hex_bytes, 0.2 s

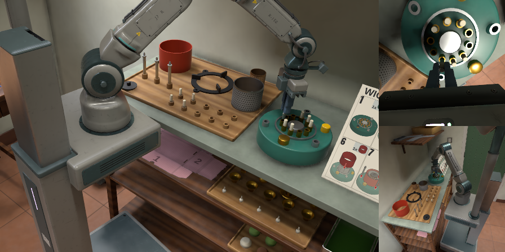R 340 649 1009, 0 100 0, 21 1 -98, 9. Base. Camera 786, 3 59 81, 100 -4 0

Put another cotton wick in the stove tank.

7F5808836800800800F14800800800
